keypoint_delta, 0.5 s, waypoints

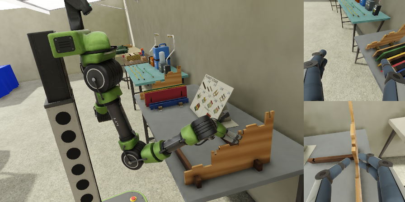R 302 503 805, 78 57 24, 25 6 -97, 17, tips 0 -18 146, 12 17 146, -12 16 146. L -345 420 1706, 15 58 80, 98 0 -19, 126, tips 0 75 145, 12 -74 147, -12 -74 147. Base. Camera 692, -4 35 94, 99 12 0

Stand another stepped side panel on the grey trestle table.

R444468687492513495493511486t500500500i500500501m500500500 L500500501 B500500500
